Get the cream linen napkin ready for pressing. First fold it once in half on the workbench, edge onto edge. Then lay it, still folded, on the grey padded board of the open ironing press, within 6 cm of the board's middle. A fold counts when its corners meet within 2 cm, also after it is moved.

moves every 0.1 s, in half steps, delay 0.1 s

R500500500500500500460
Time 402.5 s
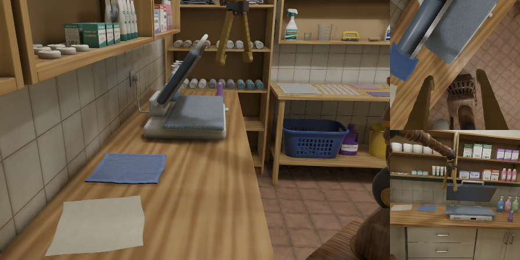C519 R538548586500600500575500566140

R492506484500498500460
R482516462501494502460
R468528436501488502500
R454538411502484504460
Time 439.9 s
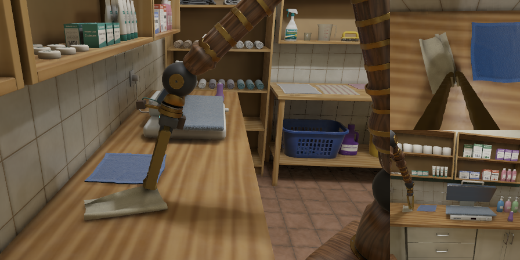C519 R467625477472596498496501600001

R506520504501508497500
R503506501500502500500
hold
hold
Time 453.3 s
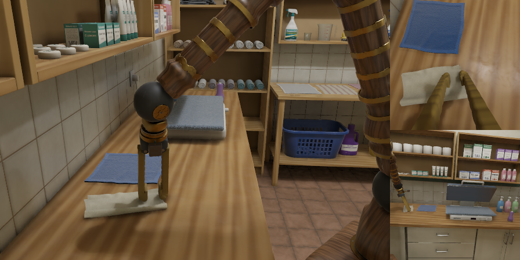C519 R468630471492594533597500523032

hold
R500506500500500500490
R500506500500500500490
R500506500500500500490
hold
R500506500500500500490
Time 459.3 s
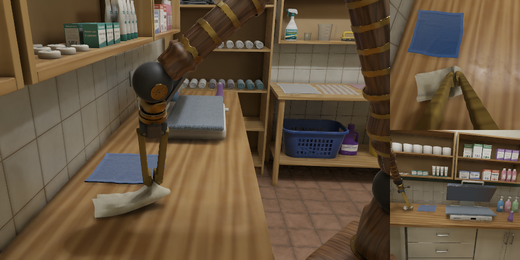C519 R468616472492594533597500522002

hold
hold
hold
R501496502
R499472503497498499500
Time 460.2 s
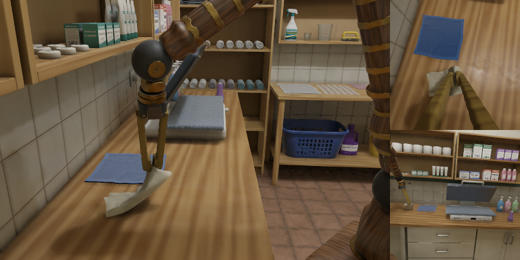C519 R468604472493595529597500525002

R505400529492486497500
R512412550494476496500
R521424568499468498500
R530448588504462500500
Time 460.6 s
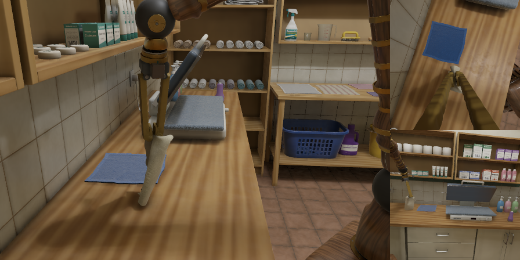C519 R469583479491597521593500537002

R536468600508458503500
R538484606510454507500
R540490609511454508500
R540494609511456508500
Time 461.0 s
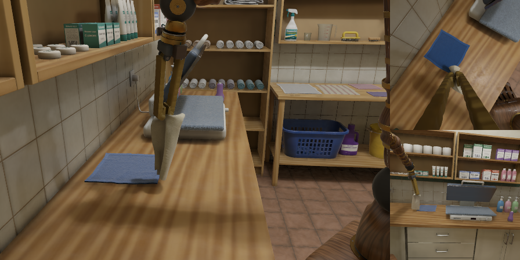C519 R476575500482596520577501564002

R542496609511458508500
R541498607510460507500
R540500605508464507500
R539500603508468507500
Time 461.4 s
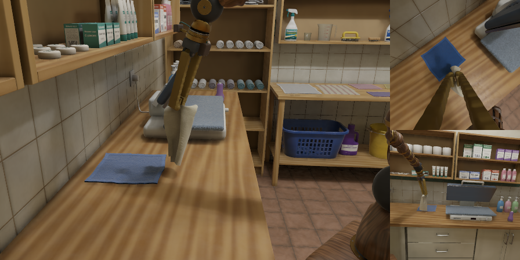C519 R485574526469594516550501587002

R541502602508470507500
R540504600507474506500
R542506600504478505500
R541508602504478505500
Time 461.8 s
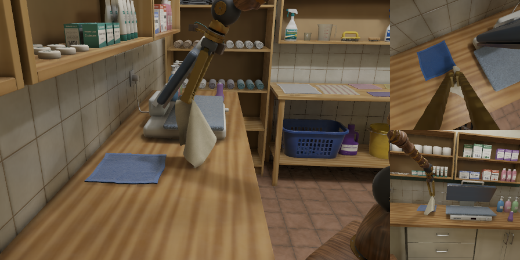C519 R494574548460591511529501596002

R542508604504478505500
R538510606504482505500
R535516607504484503500
R528520608504486503500
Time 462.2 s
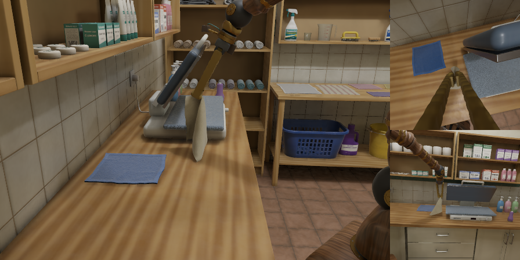C519 R501576568455589505515502599002

R518526609504490503500
R509530604503494501500
R501534601
R497536598
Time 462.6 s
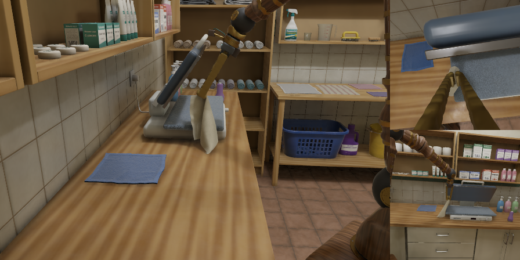C519 R505582594453588501506501600002

R495536597
R494534596
R493534594
R495532593
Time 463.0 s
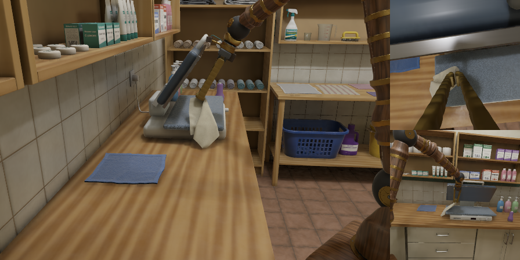C519 R504588612453588501506501600002

R495530588
R496528586
R496528581503500501500
R497526579
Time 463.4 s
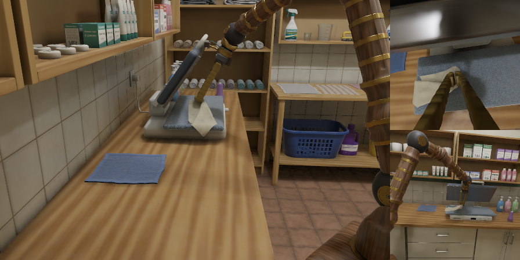C519 R503596634453588502506501600002

R497522574
R499522573
R499522573502502504500
R497520570
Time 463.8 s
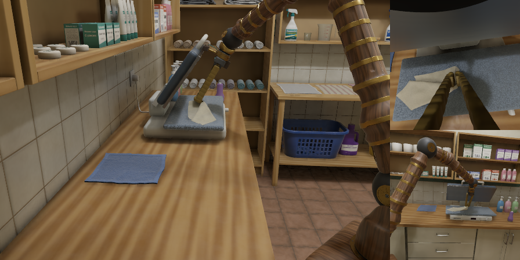C519 R502601650453588502506501600002

R497518565
R500518562
R501514555
R500512548
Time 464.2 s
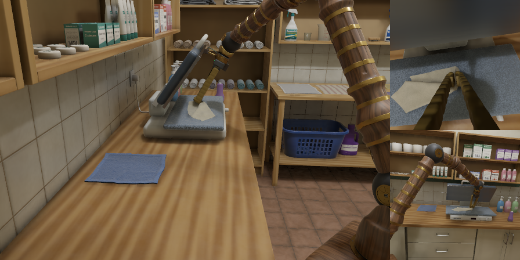C519 R502605664452588502506501600002

R501508544
R503510539
R502508537
R500506529
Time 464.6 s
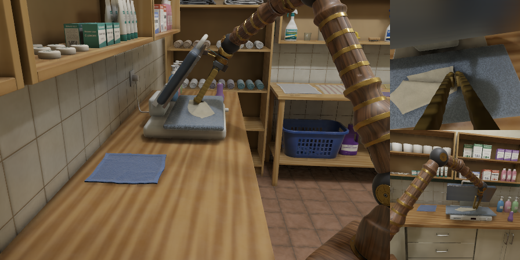C519 R502607674452587502506501600002

hold
hold
hold
R500500500
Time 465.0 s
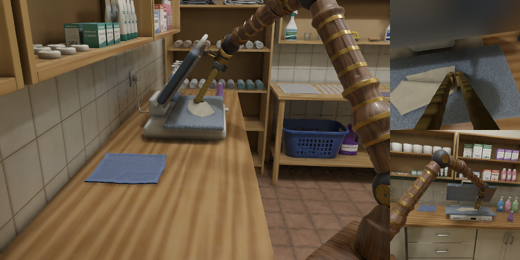C519 R502608676452587502506501600002

hold
R500502500
R500504500
hold
hold
R500504500500500500534
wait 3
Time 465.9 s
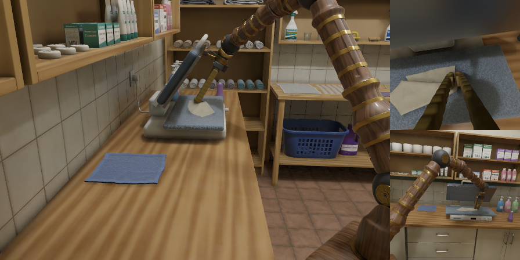C519 R502608676451587503506501600002

hold
hold
hold
hold
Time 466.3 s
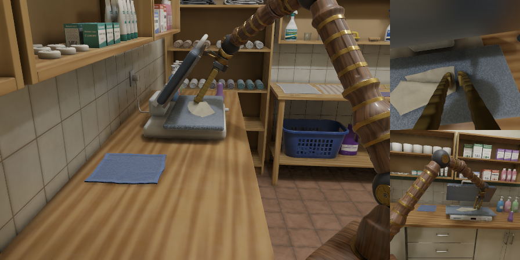C519 R502608676451587503506501600028

hold
hold
R501494497
R502476499
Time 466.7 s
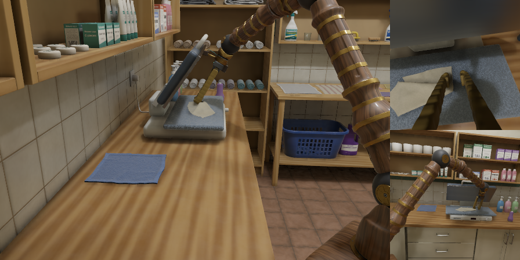C519 R502608676451587502506501600036

R506456493
R510448478
R511454453
R513470423
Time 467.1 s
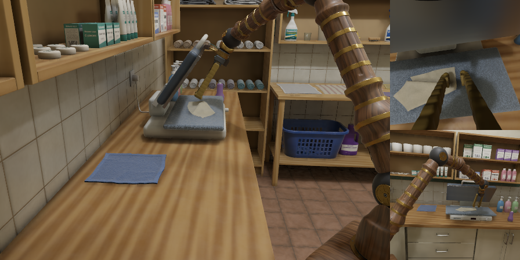C519 R504598671451587503506500600036

R515482405501500497500
R515488400
R512492402
R504496405
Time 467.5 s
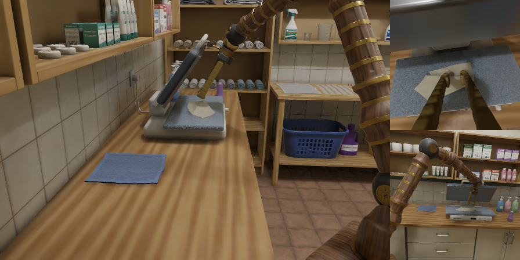C519 R507596653452588504507499600036

R499500408
R496504411
R493506413
R492506416
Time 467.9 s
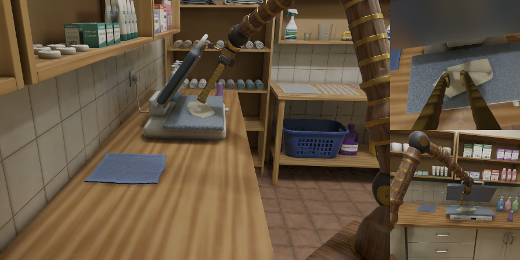C519 R507596633452588504507499600036

R489508424496498497500
R492506440
R495504460
R499500483
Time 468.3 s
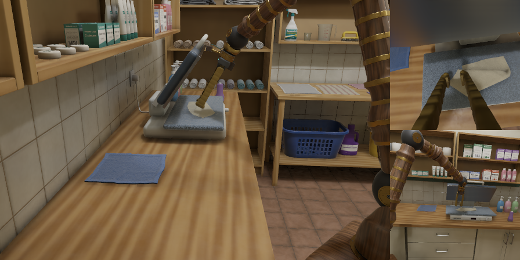C519 R505598618453588503506500600036

hold
R500500500
R500500500500500500500
hold
hold
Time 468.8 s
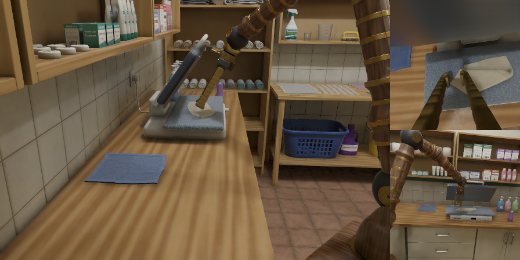C519 R505598617453588503506500600036

R503516492500500500492
R505534487
R505540487
R504536489
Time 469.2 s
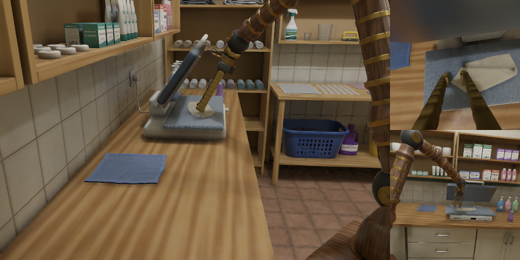C519 R505604615453588503506500600034

R504532494
R501524497
R500512500
hold
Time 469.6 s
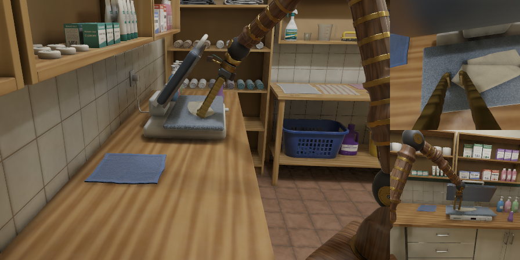C519 R506608614453588503506500600028

hold
R500504500500500500472
hold
hold
hold
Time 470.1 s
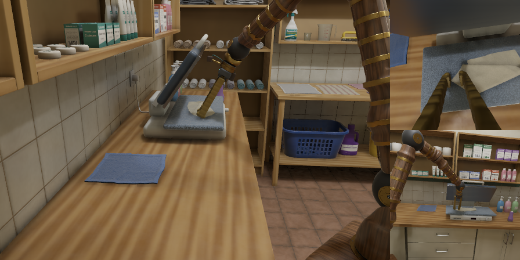C519 R506608614453588504506499600028

hold
hold
hold
hold
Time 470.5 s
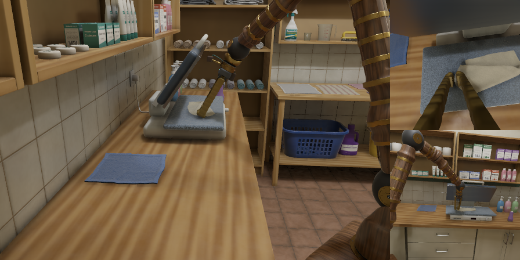C519 R506608615453588504506499600004

hold
hold
hold
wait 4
R500500496
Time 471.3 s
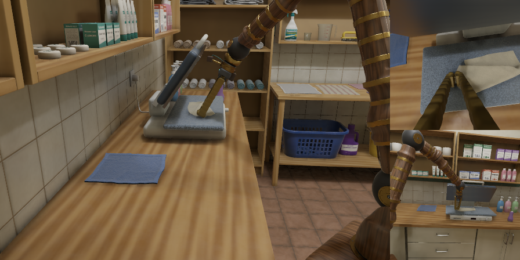C519 R506608615453588504506499600001

R506480489
R512456479498500501500
R517438475
R518432472
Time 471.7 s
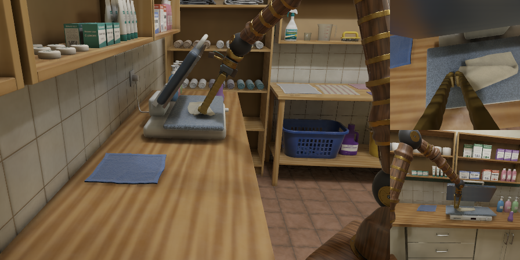C519 R508600611453588503507500600001

R519428469
R517430466499498503500
R515428462
R514426458500500500500
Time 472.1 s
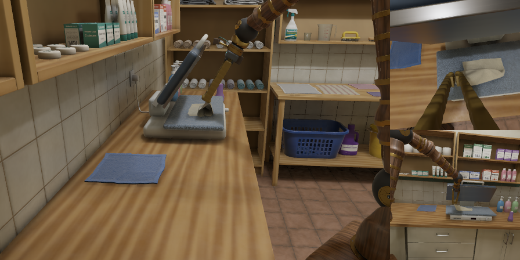C519 R512585603451587503506500600001

R512426455
R510428451
R509428447
R508428446
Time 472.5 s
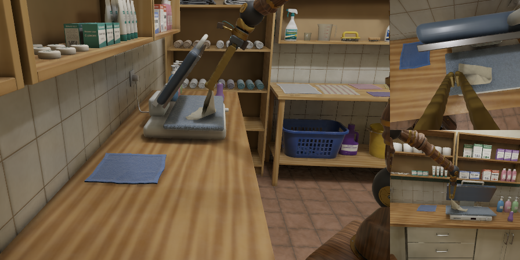C519 R514571594452588504507499600001

R508430441499498498500
R505436436
R499446428497500499500
R494454421
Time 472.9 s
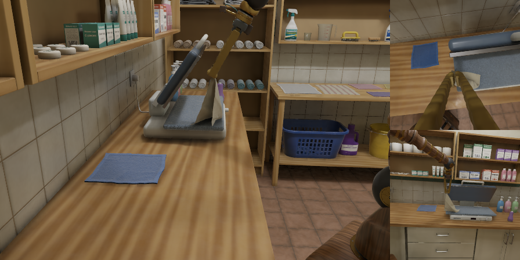C519 R516557581453588504506499600001

R492464417
R489474415
R485484412
R485486410
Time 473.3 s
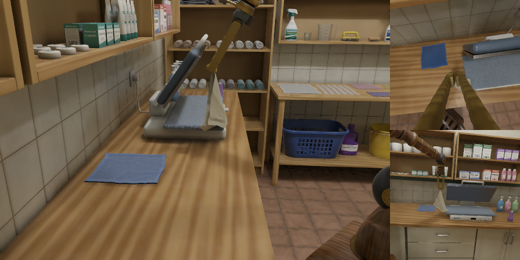C519 R514550563453588504507499600001

R485488410
R485488410
R484488413
R484488415
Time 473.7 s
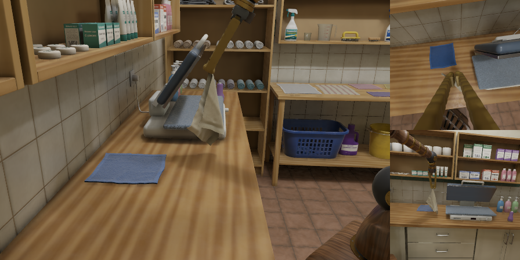C519 R511547543453588504507499600001

R486492427
R489494443
R495496469
R499498489
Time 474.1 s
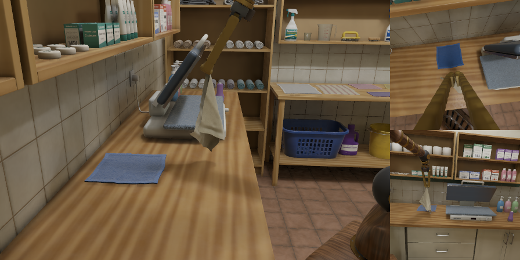C519 R508546529453588504507499600001

hold
hold
hold
hold
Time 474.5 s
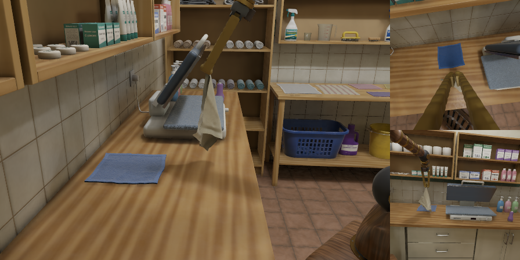C519 R508546528453588503506500600001

hold
hold
hold
hold
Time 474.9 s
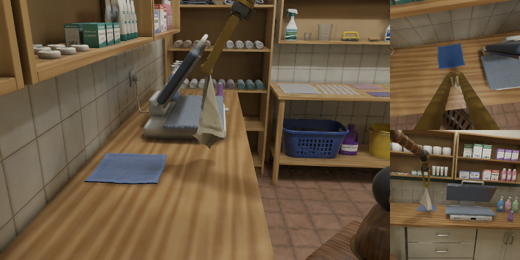C519 R508546528453588503506500600001

hold
hold
hold
hold
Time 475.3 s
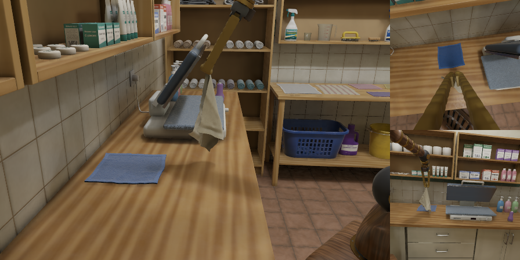C519 R508546528453588503506500600001

hold
hold
hold
hold
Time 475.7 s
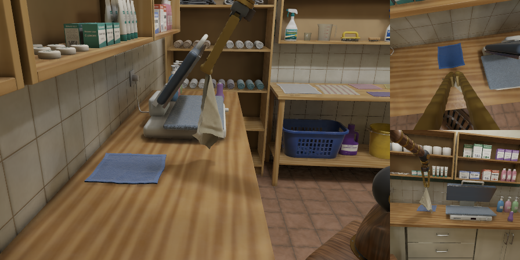C519 R508546528453588503506500600001

hold
hold
hold
hold
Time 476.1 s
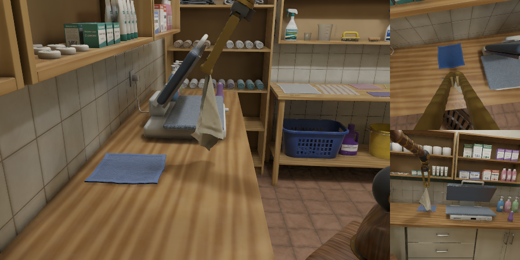C519 R508546528453588503506500600001

hold
hold
hold
hold
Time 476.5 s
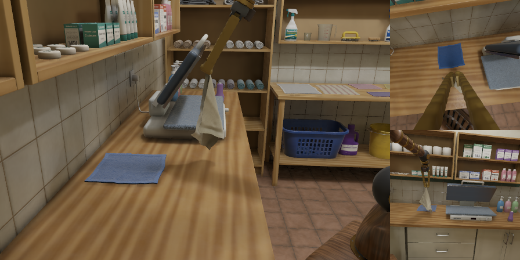C519 R508546528453588503506500600001

hold
hold
hold
hold
